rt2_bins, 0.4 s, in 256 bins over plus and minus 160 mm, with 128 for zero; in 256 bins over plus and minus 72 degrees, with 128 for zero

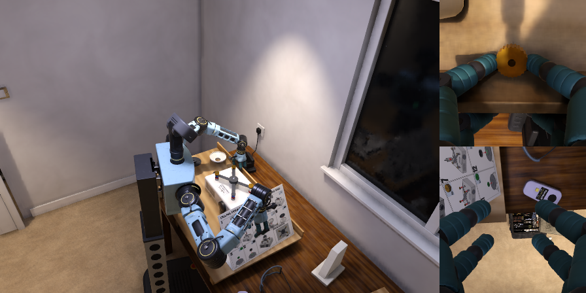R 335 -370 405, 0 0 -100, 20 -98 0, 38, tips 19 -27 131, 19 28 131, -19 27 131, -19 -27 131. L 517 385 96, -5 -1 -100, -26 97 0, 21, tips 19 18 130, 19 -20 131, -19 -6 126, -19 6 127. Base. Camera -114 -1277 1607, 23 77 -60, 96 -27 3

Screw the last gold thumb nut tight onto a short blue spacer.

0 128 128 128 128 128 128 166 128 128 128 128 128 128 128 128 128 128 128 128 128 128 154 128 128 128 241 128 128 128 128 128 128 128 128 128 128 128 128 128 128 128
